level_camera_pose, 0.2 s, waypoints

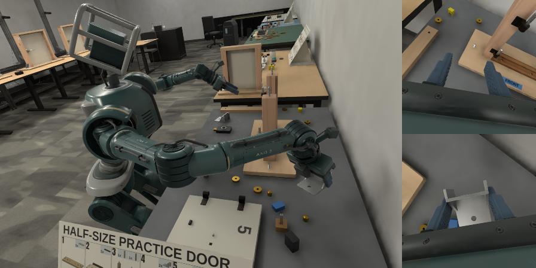R 276 496 560, 39 88 26, 54 1 -84, 59. L 122 421 1203, 82 57 -4, -4 -1 -100, 56. Base. Camera 1378, -7 48 88, 99 14 0
R569624390539588526554501416059 L530605551582557496496499400056 B500500500

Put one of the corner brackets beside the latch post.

R565622404533588532568501427049
